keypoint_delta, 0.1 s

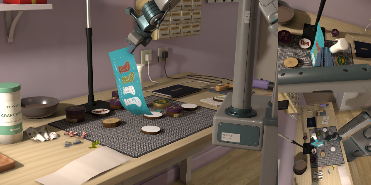R -29 229 1585, -37 69 63, 57 -37 73, 2. Camera 516, 0 25 97, 100 -1 0

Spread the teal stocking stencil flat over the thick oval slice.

R492517483497502498502499504
